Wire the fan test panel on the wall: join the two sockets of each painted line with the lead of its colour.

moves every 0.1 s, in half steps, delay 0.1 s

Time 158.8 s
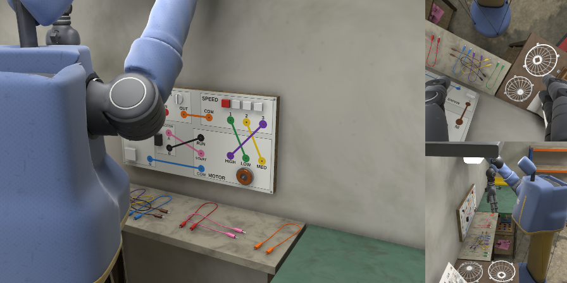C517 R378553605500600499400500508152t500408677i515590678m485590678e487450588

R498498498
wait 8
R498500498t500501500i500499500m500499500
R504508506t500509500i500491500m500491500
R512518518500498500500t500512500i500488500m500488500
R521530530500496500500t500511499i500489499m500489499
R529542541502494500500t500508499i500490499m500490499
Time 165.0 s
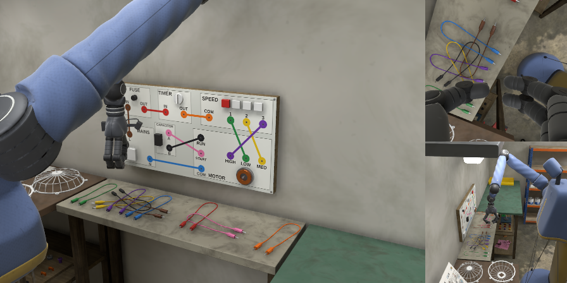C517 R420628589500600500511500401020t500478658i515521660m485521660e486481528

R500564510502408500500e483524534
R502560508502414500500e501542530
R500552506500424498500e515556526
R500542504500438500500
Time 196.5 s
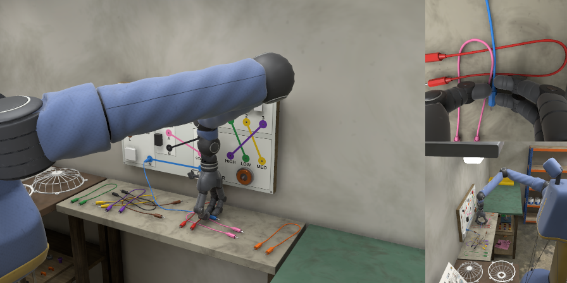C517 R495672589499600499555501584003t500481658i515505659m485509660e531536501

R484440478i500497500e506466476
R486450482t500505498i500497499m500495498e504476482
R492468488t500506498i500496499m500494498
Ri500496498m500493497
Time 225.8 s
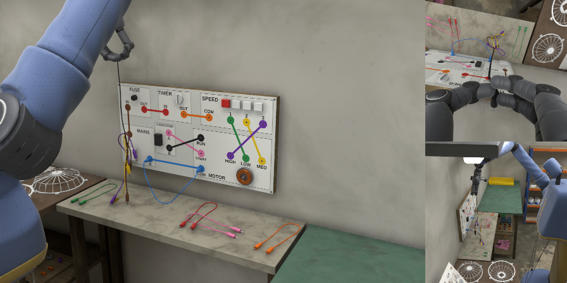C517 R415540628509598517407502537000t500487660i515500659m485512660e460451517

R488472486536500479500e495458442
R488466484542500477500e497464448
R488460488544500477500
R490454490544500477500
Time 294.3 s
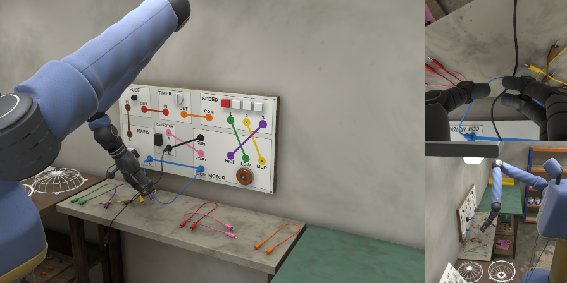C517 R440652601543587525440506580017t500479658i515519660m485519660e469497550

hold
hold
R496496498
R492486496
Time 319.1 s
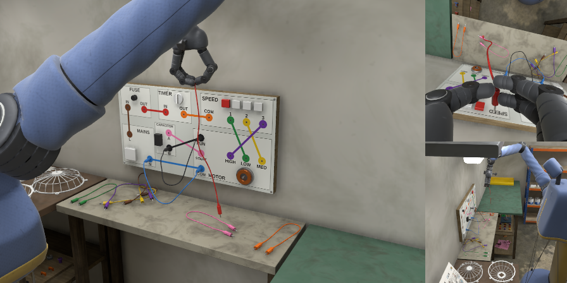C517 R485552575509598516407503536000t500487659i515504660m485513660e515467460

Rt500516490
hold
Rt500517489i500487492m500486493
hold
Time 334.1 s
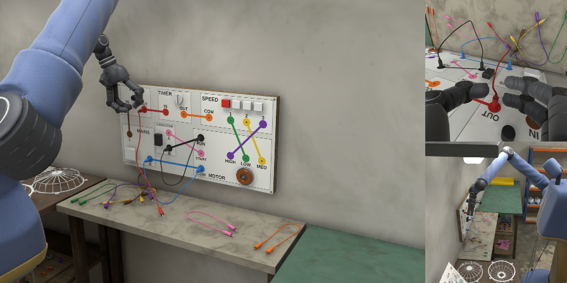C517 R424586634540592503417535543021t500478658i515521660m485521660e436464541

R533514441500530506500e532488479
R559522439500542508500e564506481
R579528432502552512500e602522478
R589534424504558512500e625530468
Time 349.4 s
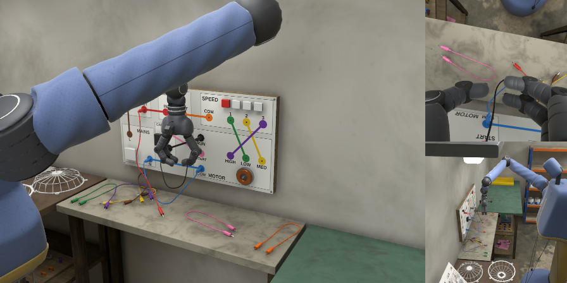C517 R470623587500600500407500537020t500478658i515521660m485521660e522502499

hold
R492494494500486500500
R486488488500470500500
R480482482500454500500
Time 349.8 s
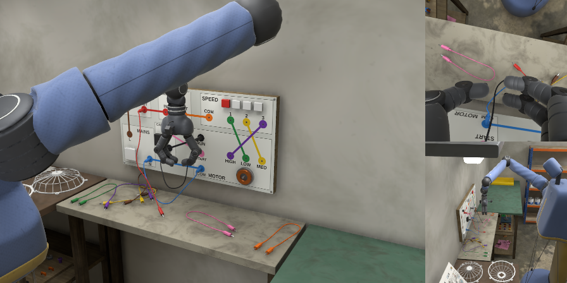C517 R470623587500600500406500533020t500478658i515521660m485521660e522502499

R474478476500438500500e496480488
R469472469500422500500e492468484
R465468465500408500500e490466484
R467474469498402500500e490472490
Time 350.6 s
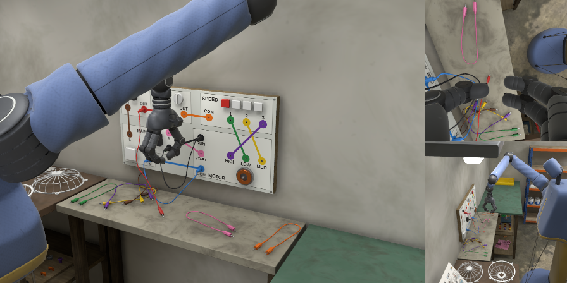C517 R459616577500600500437500422020t500478658i515521660m485521660e518490495

R482522506498400500500e488500522
R482522508500400500500e488502522
R482522508500402500500e488500522
R482522508500402500500e486498522
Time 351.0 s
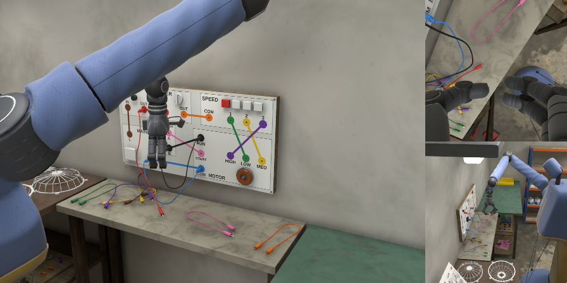C517 R455622579500600499518499402020t500478658i515521660m485521660e513488501

R480522508502402500500e486500522
R484524510502402500500e486500522
R486528512500404498500e483502528
R490534518500406498500e483508532
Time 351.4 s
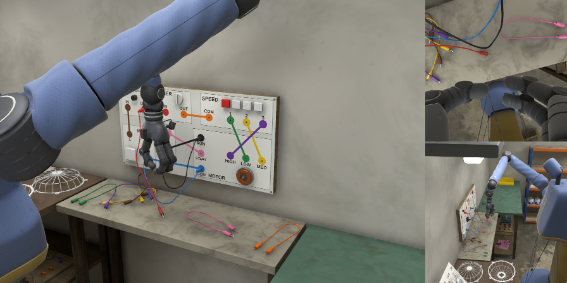C517 R452627580500600500575500433020t500478658i515521660m485521660e510487505

R496542524500406500500e481512536
R501550530500406500500e483518540
R503556534500408500500e483524544
R505552532500416500500e499546536
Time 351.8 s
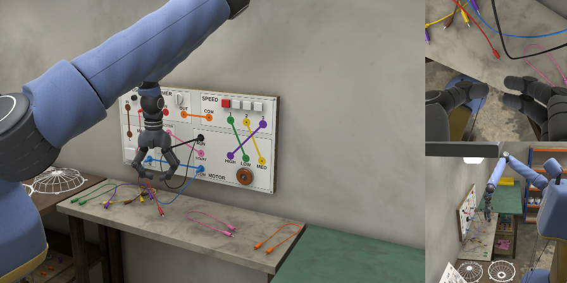C517 R451636586500600499600500500020t500478658i515521660m485521660e505489514

R503546528500426500500e509554528
R504536520502442500500
R502524516502460498500
R498510508502478498500
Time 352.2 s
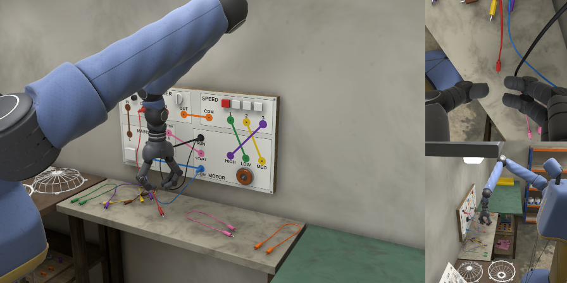C517 R453648592500600499585501553020t500478658i515521660m485521660e504497521

R496502502502492500500
hold
R498498500500500500500
hold
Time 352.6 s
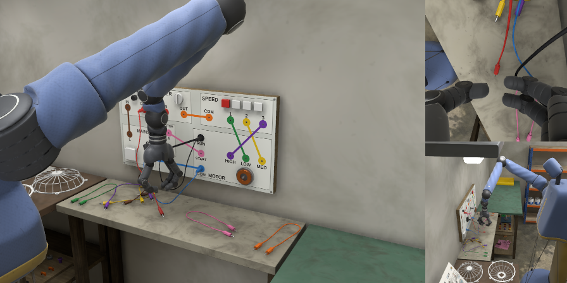C517 R453649593500600500579500562020t500478658i515521660m485521660e504497522

R494508500510500502500
R492524500522500504500
R492544498540498509500
R488562502556496511500
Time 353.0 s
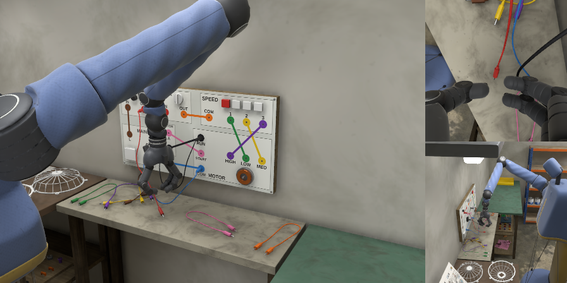C517 R452652594498600508579497562020t500478658i515521660m485521660e508500519

R488564504552498511500
R490558508538500509500e559592455
R490548512524498506500i500499500e526556485
R490534512e502522508
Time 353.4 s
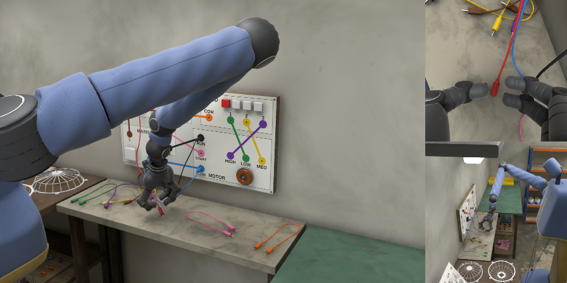C517 R450665596491591541578481559021t500478658i515522660m485521660e523518508

R494514508e494504512
R496504502502500500500e500504502
R500498498e504504494
Re504502494
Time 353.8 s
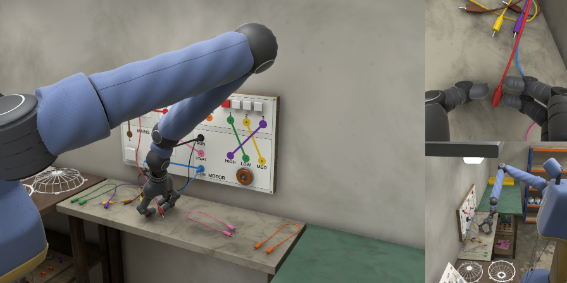C517 R449670598490589545578479559020t500478658i515521660m485521660e522520510

hold
hold
R494496504
R492494506
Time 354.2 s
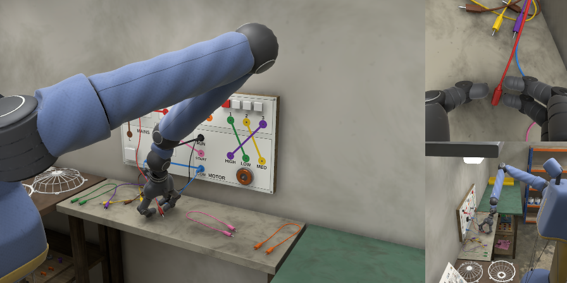C517 R449670598489589545578479559020t500478658i515521660m485521660e522519510

hold
hold
hold
Rt500505500i500495500m500495500
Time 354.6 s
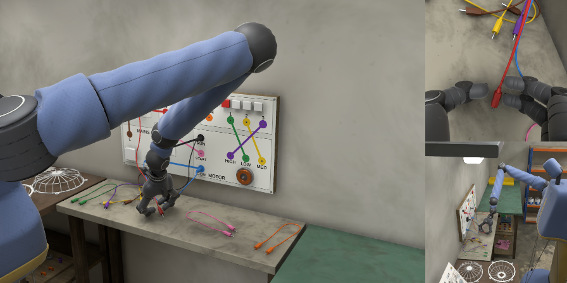C517 R448670599490589545578479559020t500478658i515521660m485521660e522519511

hold
R496498500i500495500
Rt500503500i500495500m500495500
Rt500503500i500495500
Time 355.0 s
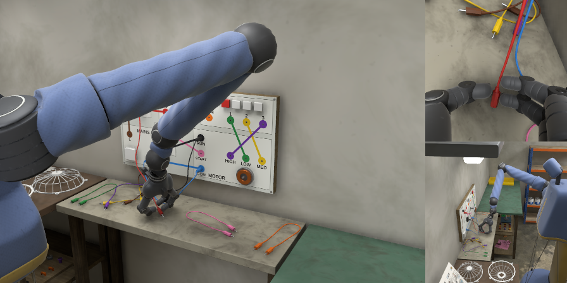C517 R448670599490589545578479559010t500483658i515515660m485516660e522519511

Rt500503500i500495500m500495500
Rt500499500i500495500m500500501
Ri500495500m500501500
Ri500494500
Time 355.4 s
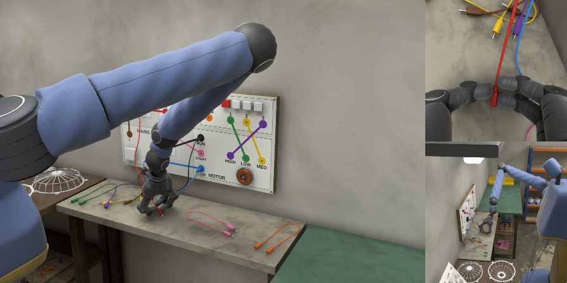C517 R448670599490589545578479559006t500483659i515510661m485514661e522519511

Ri500494500
Rt500501499i500499499m500499499
Rt500510495i500494495m500492496
Rt500508497i500496497m500494498
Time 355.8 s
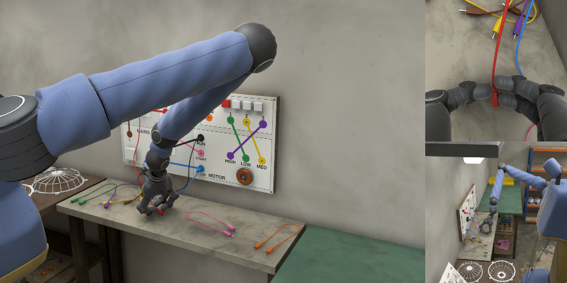C517 R448670599490589545578479559004t500483658i515506660m485514660e522519511

Rt500504499i500498499m500496499
R498490500t500504498i500498499e510512490
R498476500t500505498m500495498e522520474
R498458498i500497498m500494497e521506468
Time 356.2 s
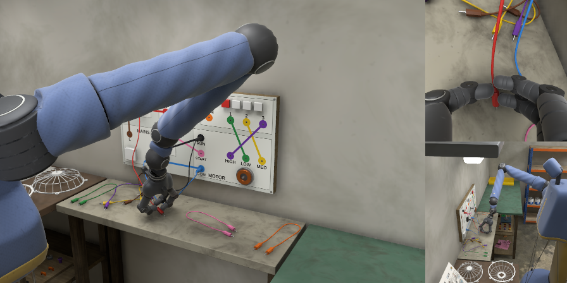C517 R448668599490589545578479559001t500485658i515505659m485514660e524521508

R498444498t500506497i500496498e511480472
R496440500t500506497m500493497e502464478
R496450500t500507496i500495497e500470484
R496468500m500492497e502484488
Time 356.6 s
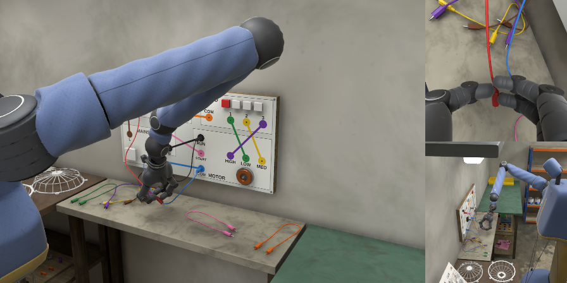C517 R448657599489589545578479559001t500486658i515504659m485513660e524516505

Rt500508495i500495497e504496492
Rm500492496
Rt500509495i500494497m500492496
Rt500510495m500491496
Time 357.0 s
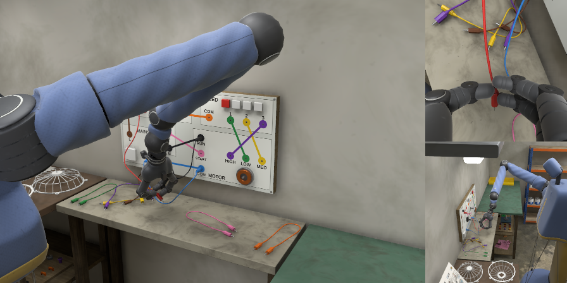C517 R448655599489589545578479559000t500486658i515503659m485512660e524514503

Rt500510494
Rt500511494i500493496m500490496
hold
Rt500512493i500492496m500490495
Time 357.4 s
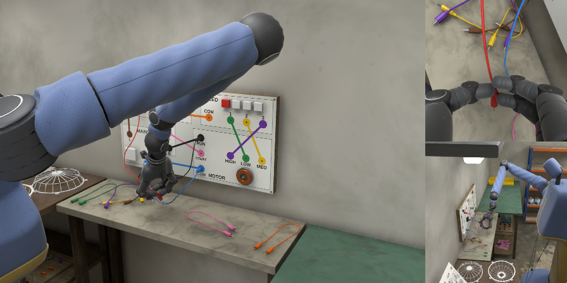C517 R448655599489589545578479559000t500486659i515503659m485512660e524514503

hold
hold
Rt500513492i500492495m500489495
hold
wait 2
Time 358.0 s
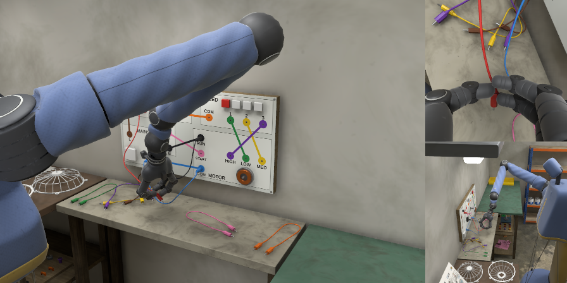C517 R448655599489589545578479559000t500486659i515503659m485512660e524514503

hold
hold
hold
hold
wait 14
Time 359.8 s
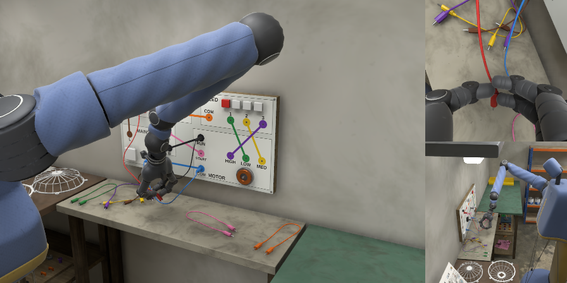C517 R448655599489589545578479559000t500487659i515503659m485512660e524514503

hold
hold
hold
hold
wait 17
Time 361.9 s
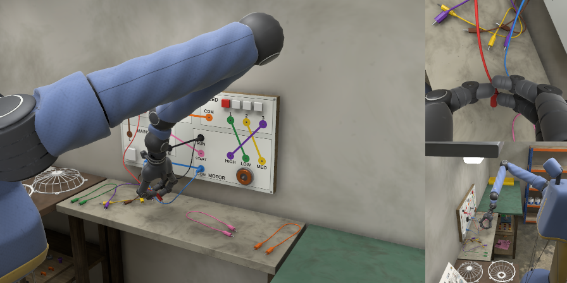C517 R448655599489589545578479559000t500487659i515503660m485512660e524514503

hold
hold
hold
hold
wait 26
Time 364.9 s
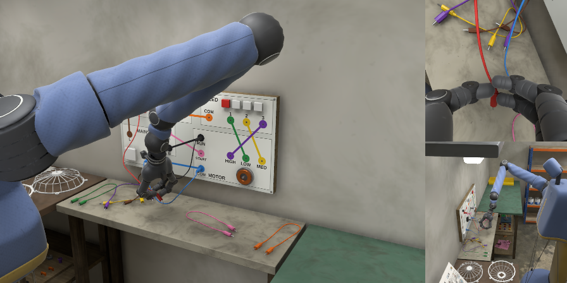C517 R448655599489589545578479559000t500487659i515503660m485511660e524514503

hold
hold
hold
hold
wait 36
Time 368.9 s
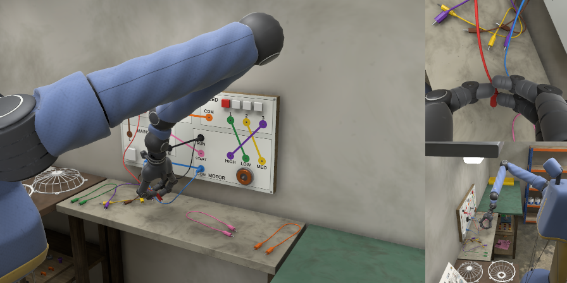C517 R448655599489589545578479559000t500487659i515503660m485511660e524514503

hold
hold
hold
hold
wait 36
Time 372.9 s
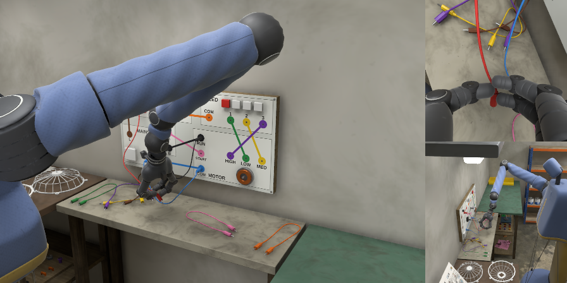C517 R448655599489589545578479559000t500487659i515503659m485511660e524514503

hold
hold
hold
hold
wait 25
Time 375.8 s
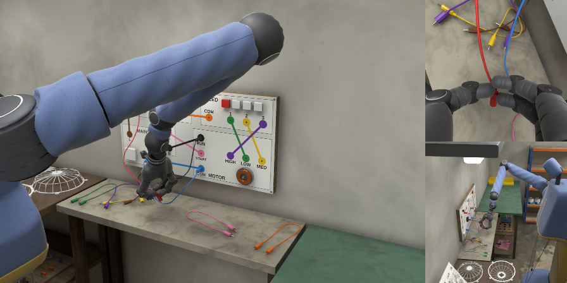C517 R448655599489589545578479559000t500486660i515502659m485511660e524514503

hold
hold
hold
hold
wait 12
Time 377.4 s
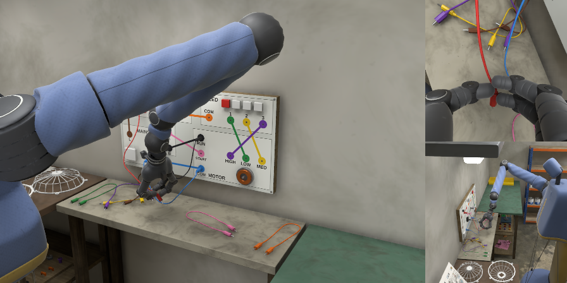C517 R448655599489589545578479559000t500486660i515502659m485511660e524514503

hold
hold
hold
hold
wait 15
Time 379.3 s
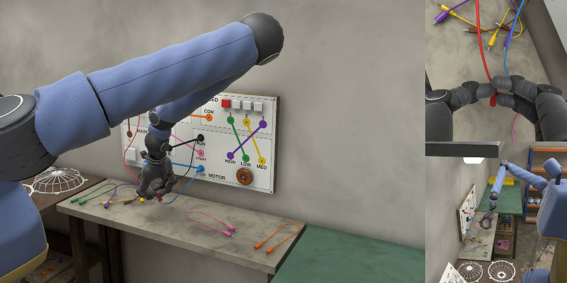C517 R448655599489589545578479559000t500486660i515502659m485511660e524514503

hold
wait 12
R488484492498504500500
R474470482494510500500
R459452473488516500500t500514491i500491495m500488494e468448523
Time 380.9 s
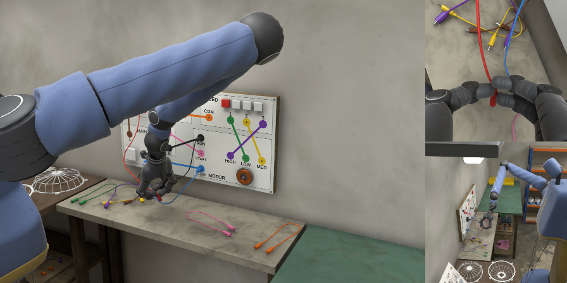C517 R447653598490589544580480557000t500486660i515502659m485511660e523511504

R449432473482522502500e451426531
R444406479478532502500t500517489i500489494m500486493e431406535
R448386487472540501500t500519487i500487492m500485491e417394534
R454374501470548501500t500521485i500485491m500483490e415398528
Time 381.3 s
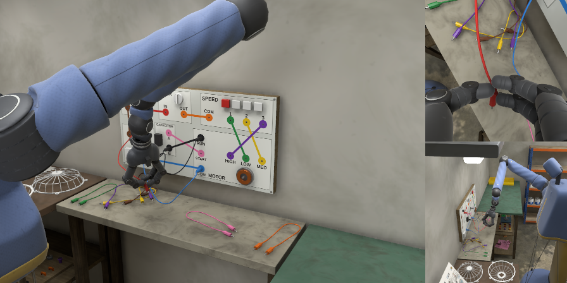C517 R438640592496593535588487545000t500486660i515502659m485511660e513497510

R464368515470554503500t500524482i500483488m500481488e422410519
R470368521470562507500t500526480i500482487m500479487e432428513
R474370523472572509500e444444511
R480390522478584510500i500481487e462466509
